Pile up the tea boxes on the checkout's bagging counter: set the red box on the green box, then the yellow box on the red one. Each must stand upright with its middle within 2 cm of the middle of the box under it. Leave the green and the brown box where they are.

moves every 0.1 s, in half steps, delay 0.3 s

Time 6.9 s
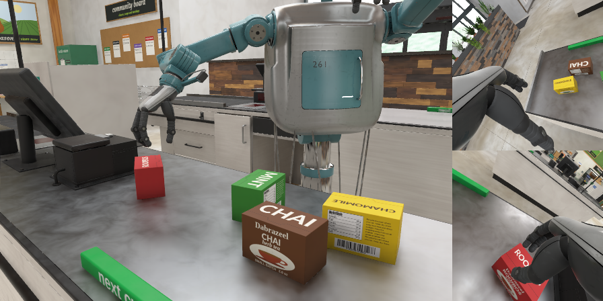C514 R455544454507599489419499442045t515517625i521577626m504578626e453497545 L575470442500600500496500600096t515512623i521394624m504394625e642444484

R488508507500514500500t500489500i500511500m500511500
R479516512500526500500t500484500i500516500m500516500
R473522517500534500500t500482500i500516500m500518500
R473522517500534500500t500484499i500514500m500517499
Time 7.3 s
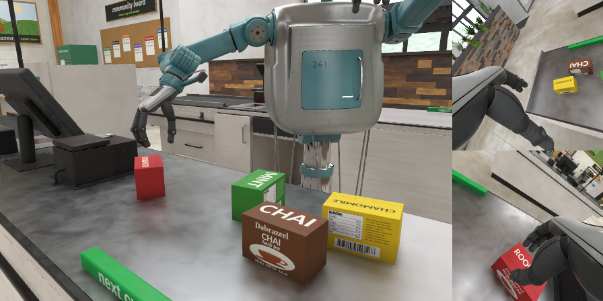C514 R454545454507599489417500445052t515513625i521580626m504580626e453497545 L575470442500600500496500600096t515512623i521394624m504394625e642444484

R476518515499530498500t500489499
R483512510500522500500i500506499
R488510507500516500500
R491506504500510500500
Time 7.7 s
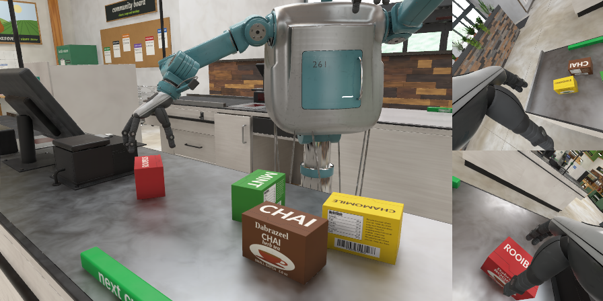C514 R449549458505599487406500465093t515493624i521600626m504601625e454501545 L575470442500600500496500600096t515512623i521394624m504394625e642444484

R497502502
hold
hold
R500520500
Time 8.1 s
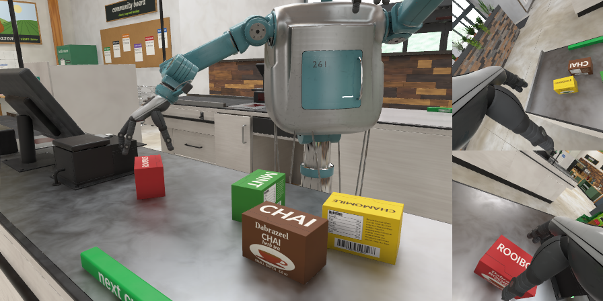C514 R446551459504599487403500475096t515489623i521604625m504604625e455503544 L575470442500600500496500600096t515512623i521394624m504394625e642444484

R500542500
R500554500
R500552500e510518500
R500542500
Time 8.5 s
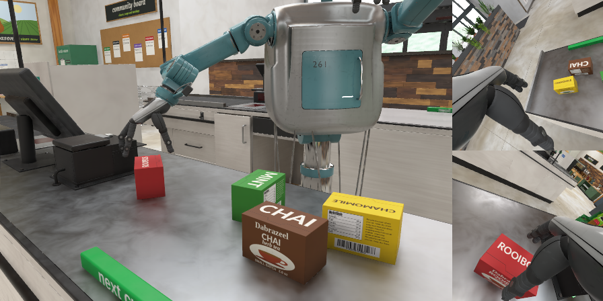C514 R447554459504599487403500475096t515489623i521604625m504604625e456504544 L575470442500600500496500600096t515512623i521394624m504394625e642444484

R500528500
R500516500
hold
hold
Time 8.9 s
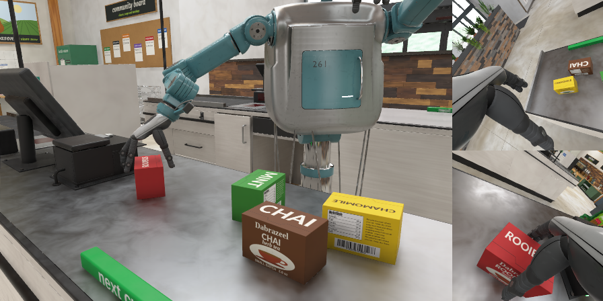C514 R446563459504599487403500475096t515489623i521604625m504604625e458508544 L575470442500600500496500600096t515512623i521394624m504394625e642444484

hold
Rt500508501i500495501m500493501
R500502500t500514501i500489501m500488501
Rt500514500i500488500m500487500
Rt500511500i500490500m500489500
Rt500511500i500491500m500489500
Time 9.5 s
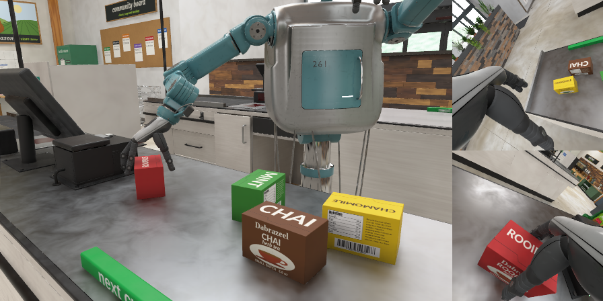C514 R446565459504599487403500475096t515491624i521603625m504603625e458509544 L575470442500600500496500600096t515512623i521394624m504394625e642444484

Rt500507500i500489500m500488500
Rt500501500i500501500m500500499
R500496500t500509500i499500500m500500499
R502478499500498500500t500518499i500497500m500499499
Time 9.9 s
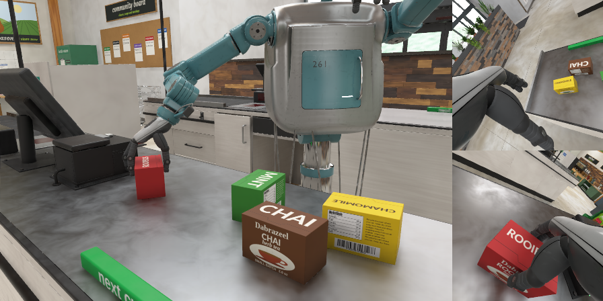C514 R446565459504599487403500475068t515506624i521589626m504589626e459509544 L575470442500600500496500600096t515512623i521394624m504394625e642444484

R505456496500494500500t501522499i500490500m500494500
R519444489500482500500t501519499i500488500m500492500
R531442482500470500500t501518498i500487499m500491499
R539450479500462500500
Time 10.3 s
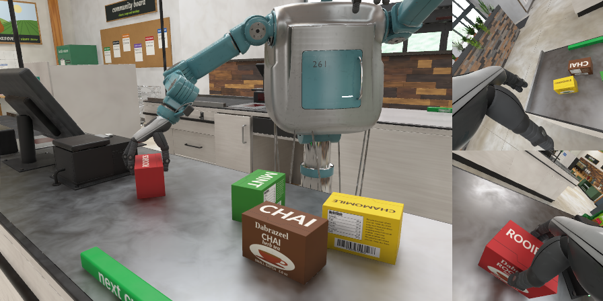C514 R447563459504599487403500475066t515508624i521589626m504589625e458508544 L575470442500600500496500600096t515512623i521394624m504394625e642444484

R540462476500460500500e485466496
R540472476500462500500i499489500
R540476476500462500500
R541478478500460500500
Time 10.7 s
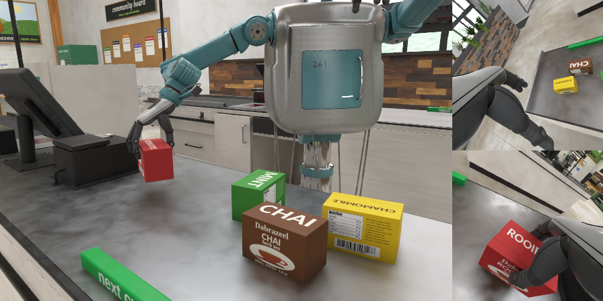C514 R452552455506599487410500456063t515509625i521588625m504588625e455502544 L575470442500600500496500600096t515512623i521394624m504394625e642444484

R541480478502460499500
R538482477500462497500
R537484476499462498500
R540486476500462500500
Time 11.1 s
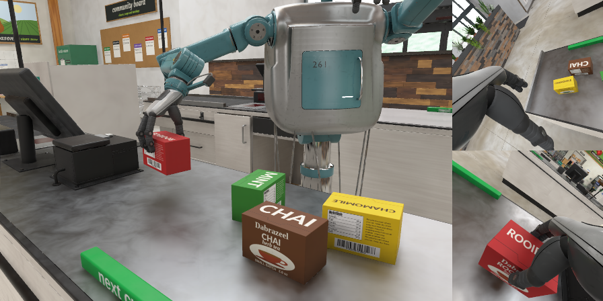C514 R461546450509599490427499432063t515509624i521588625m504588625e453497543 L575470442500600500496500600096t515512623i521394624m504394625e642444484

R540486476500462500500
R540488476499460498500
R540488476499460498500
R540488476499462498500
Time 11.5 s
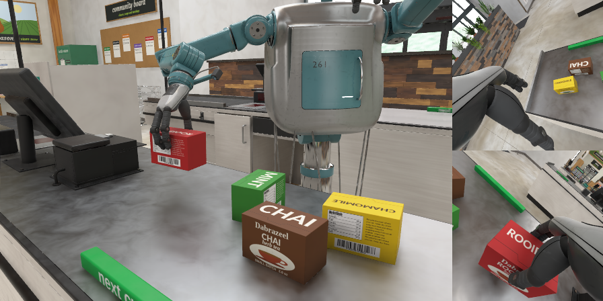C514 R470543446512599493449500414063t515509624i521588625m504588625e453495540 L575470442500600500496500600096t515512623i521394624m504394625e642444484

R540490476500462500500
R541492478500462500500
R541492478500462500500
R540492476500460500500
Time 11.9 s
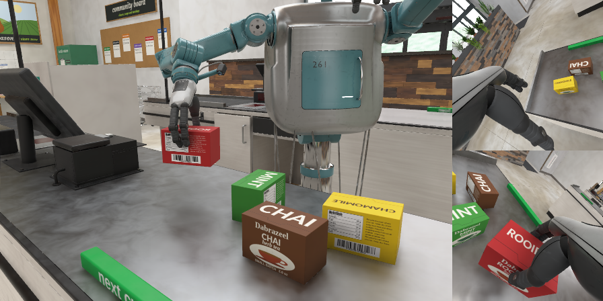C514 R478540440514599497476500403063t515509624i521588625m504588625e454496535 L575470442500600500496500600096t515512623i521394624m504394625e642444484

R540492476500460500500
R542494477499462498500t500519498i500489500m501493500
R542494477499462498500
R540496476500462500500
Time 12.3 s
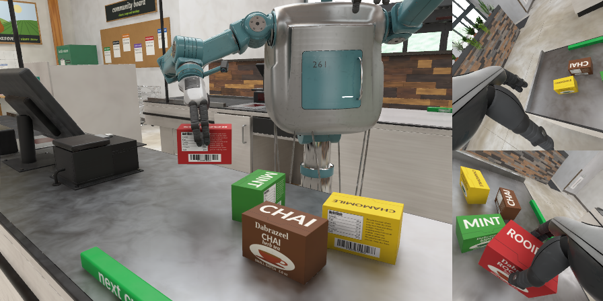C514 R487538436513599501505500400063t515509624i521588625m504588625e457500528 L575470442500600500496500600096t515512623i521394624m504394625e642444484

R540496476500462500500
R541496478500462500500
R541496478500462500500
R540498476500462500500
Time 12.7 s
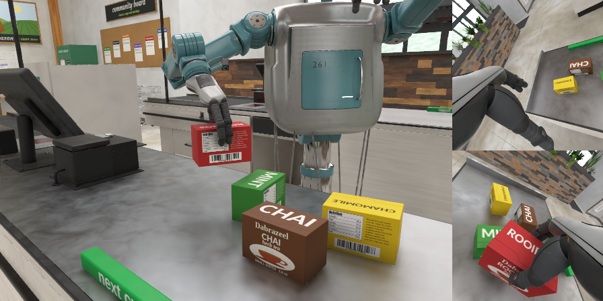C514 R495537430513599505533500406063t515509624i521588625m504588625e463504519 L575470442500600500496500600096t515512623i521394624m504394625e642444484

R540500476498460501500
R541502478498460501500
R541504478500462500500
R535504480500468500500
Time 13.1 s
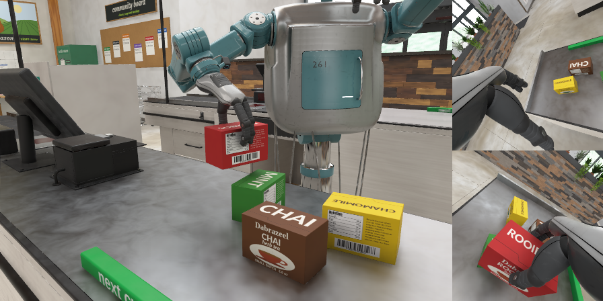C514 R504537426511599509558500419063t515509624i521588625m504588625e470505508 L575470442500600500496500600096t515512623i521394624m504394625e642444484

R528506484500474500500
R521510488500482500500
R514512492500488500500
hold
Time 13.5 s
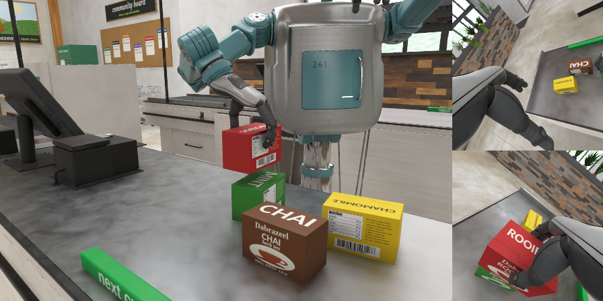C514 R512538421508599511579500438063t515509624i521588625m504588625e479504497 L575470442500600500496500600096t515512623i521394624m504394625e642444484

hold
R500500500
hold
R500502500500498500500
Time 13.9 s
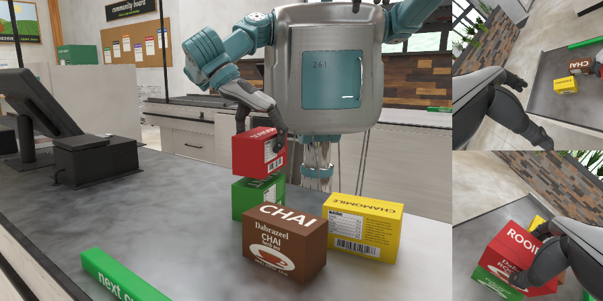C514 R515540419507599512584500446063t515509624i521588625m504588625e483503493 L575470442500600500496500600096t515512623i521394624m504394625e642444484

R497512500
R496524501500500500500
R496526501
R498520501
R500510500
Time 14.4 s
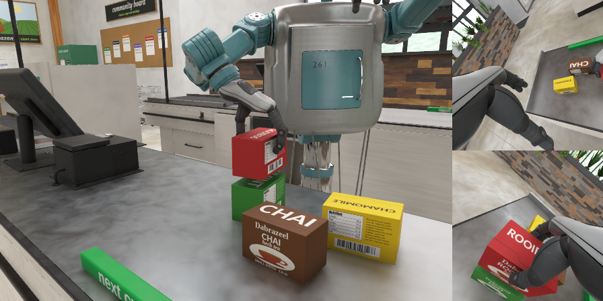C514 R515541419507599512585500447063t515509624i521588625m504588625e484503493 L575470442500600500496500600096t515512623i521394624m504394625e642444484

R500504500
hold
hold
R500502500t501509499i500494500m500496499
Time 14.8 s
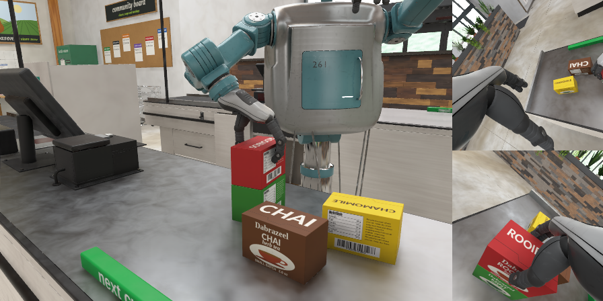C514 R515545419507599512585500447063t515509624i521588625m504588625e484505494 L575470442500600500496500600096t515512623i521394624m504394625e642444484

Rt500499500i500499500m500499500
R500502500i500501500m500501500
Rt500499500i500502500m500502500
Rt500499500i500503500m500503500
R500500500t500498500i500503500m500503500
R500488500t500490500i500508500m500508500
R500472500t500485500i500512500m500513500
R500448500t500486499i500511499m500512500
R503432498500502500500m500507500
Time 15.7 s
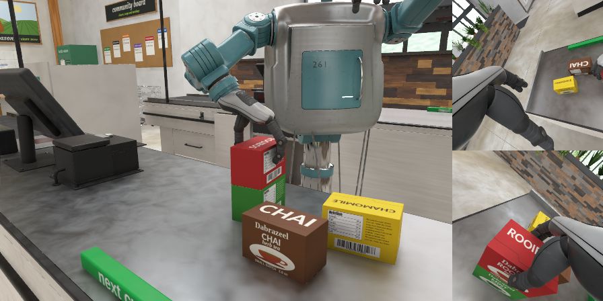C514 R515545419507599512585500447070t515506624i521591625m504591625e484505494 L575470442500600500496500600096t515512623i521394624m504394625e642444484

R513430488502516499500
R525440477505528496500
R533462471506534495500
R535484470504538495500
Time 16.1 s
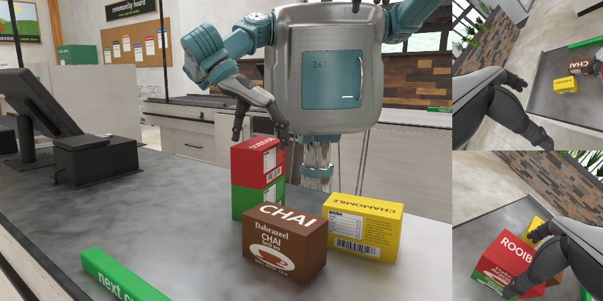C514 R515535419507599512584500446096t515491624i521602626m504604625e483501493 L575470442500600500496500600096t515512623i521394624m504394625e642444484

R535498470504538495500
R535506470504538495500
R535508470504538495500
R535512470503538493500
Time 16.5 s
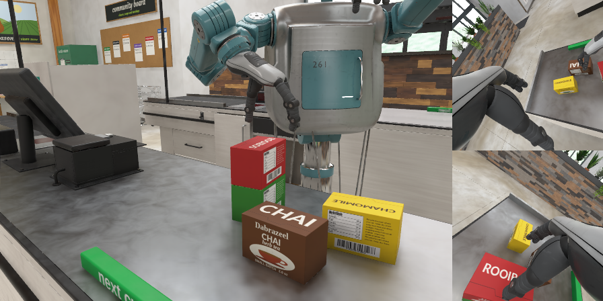C514 R521526413513598513569500428096t515490623i521600626m504605625e485499490 L575470442500600500496500600096t515512623i521394624m504394625e642444484

R535516470503538493500
R536518471503540493500
R536518471501540494500
R536520471501538494500
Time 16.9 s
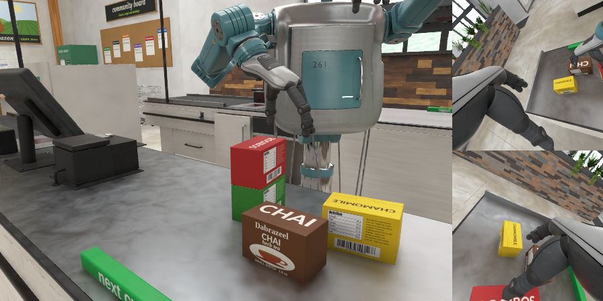C514 R529528407521597511546500411096t515490623i521600626m504605625e489501488 L575470442500600500496500600096t515512623i521394624m504394625e642444484

R534522473500538493500
R534522473500538493500
R536524471500538493500
R536526471498538494500
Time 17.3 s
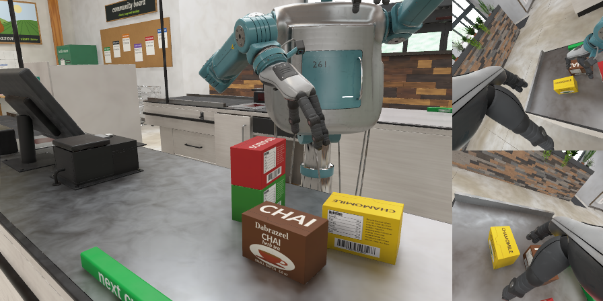C514 R537532400528596506519501402096t515490623i521600626m504605625e495504487 L575470442500600500496500600096t515512623i521394624m504394625e642444484

R536528471498538494500e540508493
R536530471498540494500e545504490
R536532471498540494500
R534534473498538494500
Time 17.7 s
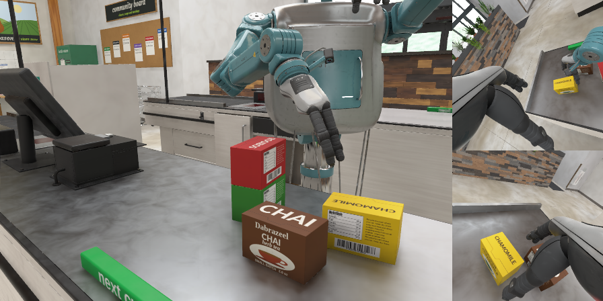C514 R546538393534594496487500401096t515490623i521600626m504605625e505507485 L575470442500600500496500600096t515512623i521394624m504394625e642444484

R532532476496532495500
R526530481496526495500
R518528487498520497500
R511524492499514498500
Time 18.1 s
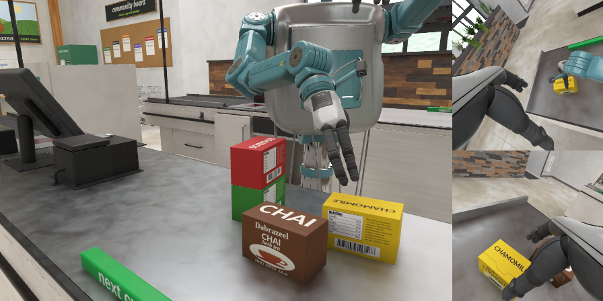C514 R552544387535593486462501407096t515490623i521600626m504605625e514508483 L575470442500600500496500600096t515512623i521394624m504394625e642444484

R506514495
R502506499
hold
hold
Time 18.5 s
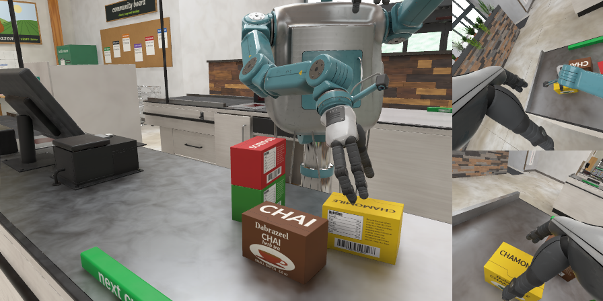C514 R556550383535591480449501414096t515490623i521600626m504605625e523507482 L575470442500600500496500600096t515512623i521394624m504394625e642444484

R500520500
R500542500
R500554503
R500552503
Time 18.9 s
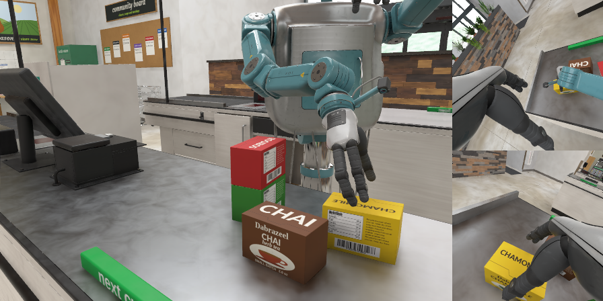C514 R557551383535591479448500415096t515490623i521600626m504605625e523507482 L575470442500600500496500600096t515512623i521394624m504394625e642444484

R500542500
R500528500
R500514500
hold
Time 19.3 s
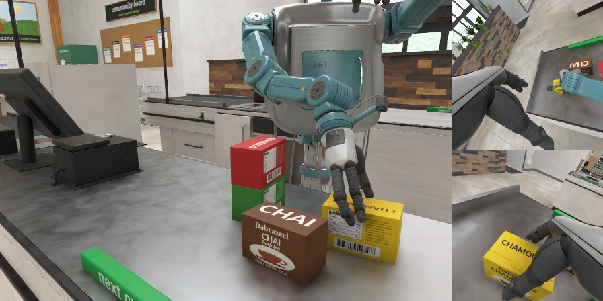C514 R557561384535591479448501415096t515490623i521601626m504605625e526509483 L575470442500600500496500600096t515512623i521394624m504394625e642444484

R500500500
hold
Rt500506501i500501500m500498500
Rt500512501i500495500m500492500
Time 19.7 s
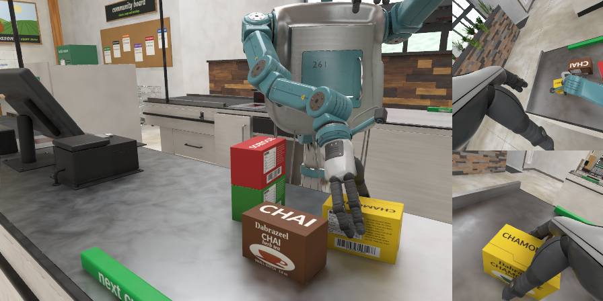C514 R556565383535591479448500415096t515490623i521601626m504605625e528509483 L575470442500600500496500600096t515512623i521394624m504394625e642444484

R500502500t500515501i500491500m500488500
Rt500512500i500490499m500488500
Rt500511500i500491499m500488500
Rt500511500i500490500m500488500
Rt500501500i500499500m500488500
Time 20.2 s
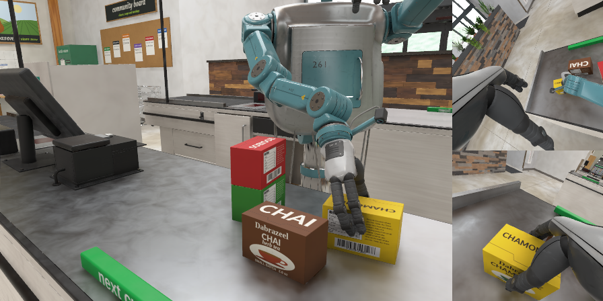C514 R557565384535591479448500415077t515503625i521594626m504595625e528509483 L575470442500600500496500600096t515512623i521394624m504394625e642444484

Rt501508500i500497501m500500499
R500496500t501516499i500494500m500500499
R500478500t501524498i500488500m500498499
R498456501500498500500t501520498m500495499
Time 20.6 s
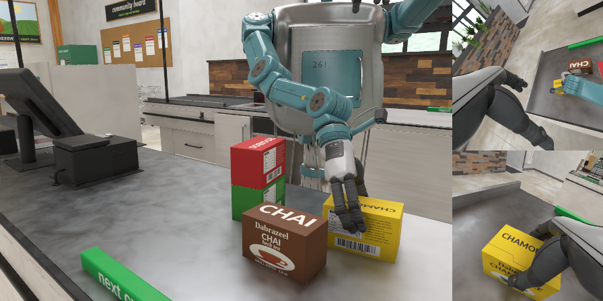C514 R557565383535591479448500415066t515505625i521588626m504586626e528509483 L575470442500600500496500600096t515512623i521394624m504394625e642444484

R494426505500494500500i499486499m500493499
R487404509500488500500
R477398516500478500500m500493500e434490498
R471404521500468500500e428484500
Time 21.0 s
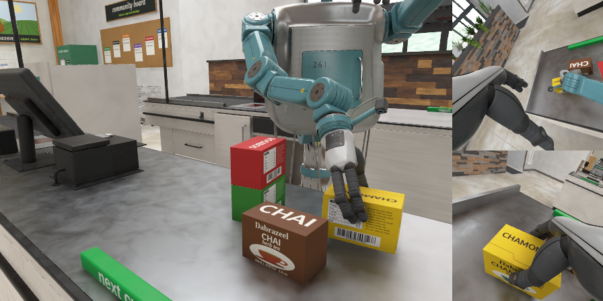C514 R556558384535591480449500414064t515510624i521588626m504589625e526509483 L575470442500600500496500600096t515512623i521394624m504394625e642444484

R466418525500464500500e432482502
R464430526502462499500
R464442529502462499500
R464450529502460499500
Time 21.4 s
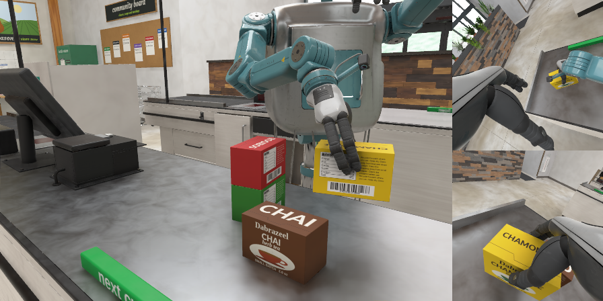C514 R551538388538591485465499406063t515509624i521588625m504588625e513508483 L575470442500600500496500600096t515512623i521394624m504394625e642444484

R464458526502460499500
R464462526500462500500
R464468526500462500500
R466472527502462499500
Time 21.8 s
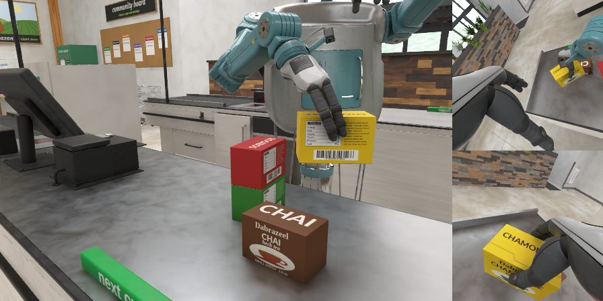C514 R544526394540591497492500400063t515509624i521588625m504588625e501504485 L575470442500600500496500600096t515512623i521394624m504394625e642444484

R466474527502462499500
R464476526500464500500
R464480526500464500500
R466484527502462499500
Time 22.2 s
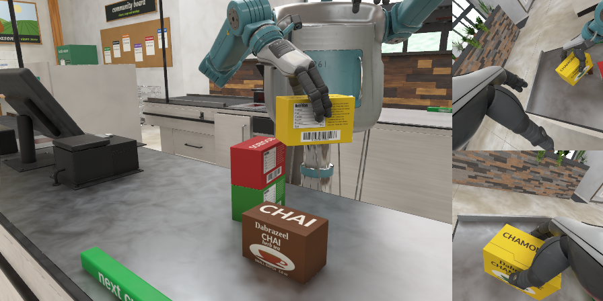C514 R537519401540591508521500402063t515509624i521588625m504588625e494500485 L575470442500600500496500600096t515512623i521394624m504394625e642444484

R467486526502462499500
R467490526501462502500t500519498i500488500
R466492527500462500500
R467496529500462500500
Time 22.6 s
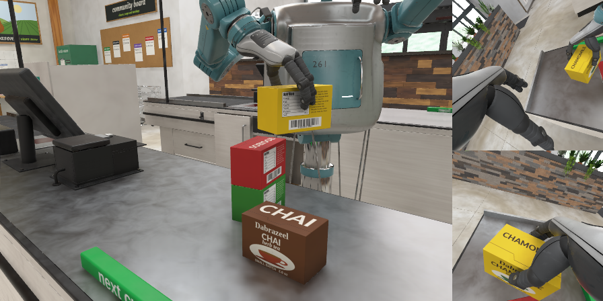C514 R529515407536591519547500412063t515509624i521588625m504588625e491496485 L575470442500600500496500600096t515512623i521394624m504394625e642444484

R467500526500464500500
R467506526501464502500
R473512524501468502500
R480518520500474500500
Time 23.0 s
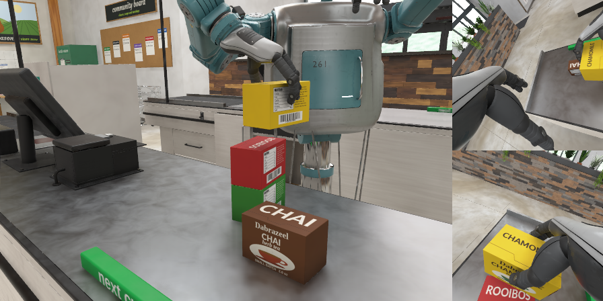C514 R521514414529591529572499430063t514510624i521588625m504588625e491489483 L575470442500600500496500600096t515512623i521394624m504394625e642444484

R485524513500482500500
R491526509501490502500
R495516504501496502500
hold
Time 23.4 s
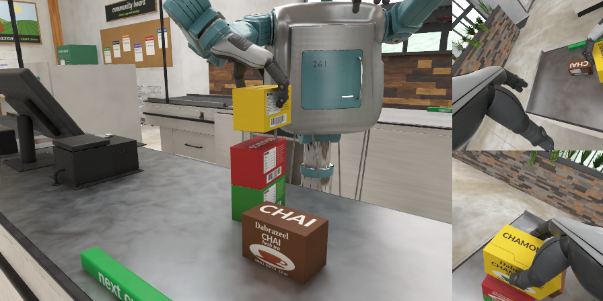C514 R516517418523591534583499445063t514510624i521588625m504588625e492486482 L575470442500600500496500600096t515512623i521394624m504394625e642444484

hold
hold
R500512500
R497524500
R497526500
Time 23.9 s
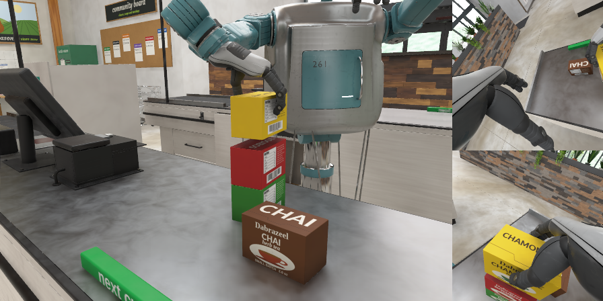C514 R515520419522591535585500447063t514510624i521588625m504588625e493486481 L575470442500600500496500600096t515512623i521394624m504394625e642444484

R500520500
R500512500
hold
hold
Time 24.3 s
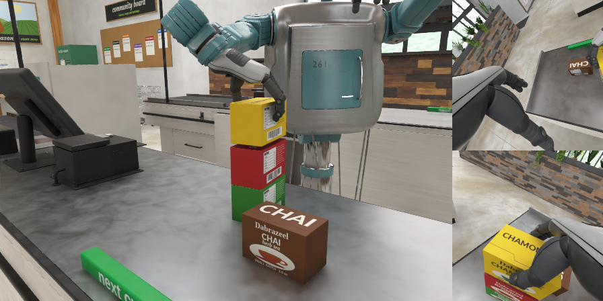C514 R515524419522591535585500447063t514510624i521588625m504588625e493487481 L575470442500600500496500600096t515512623i521394624m504394625e642444484

hold
R500502500t501510500i500494500m500497500
Rt499500500i499500500m500499500
Rt500499500i500501500m500501500
Rt500499500i500502500m500502500
Rt500499500i500502500m500502500
Rt500498500i500503500m500503500
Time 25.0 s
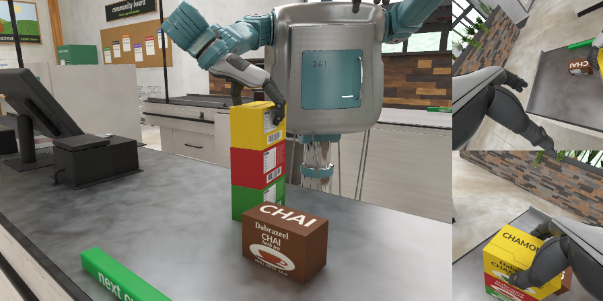C514 R515525419521591535585500447066t514508624i521589625m504589625e494488482 L575470442500600500496500600096t515512623i521394624m504394625e642444484

R500490500t500489500i500508500m500508500
R500476500t501485500i500511500m500513500
R500454500t501485499m500512500
R497438502500502500500i500505500m500506500
R480430517498506501500i500502499
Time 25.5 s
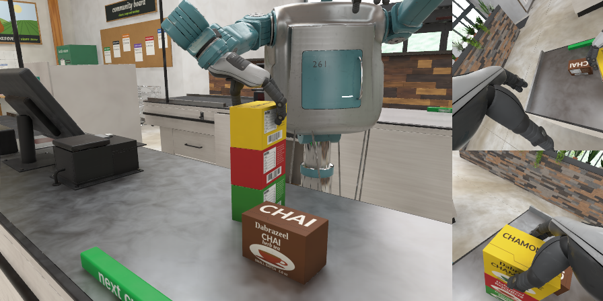C514 R515524419521591535585500447080t514501625i521596626m504595626e493488482 L575470442500600500496500600096t515512623i521394624m504394625e642444484

R460430537495512504500
R444438553492518503500e416524554
R438448560494520505500
R434458563495520504500
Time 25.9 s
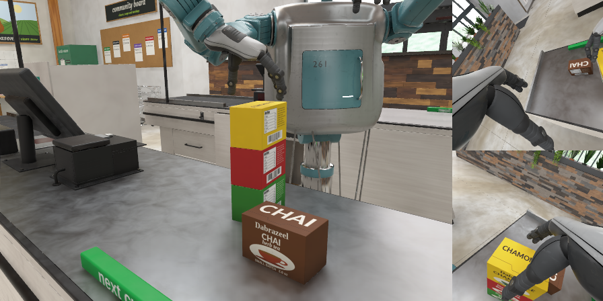C514 R512511421522592533583500444096t515490624i521601626m504604626e490485483 L575470442500600500496500600096t515512623i521394624m504394625e642444484

R433466561495520504500
R438478555495518504500
R450490546496516505500
R466504532498510504500
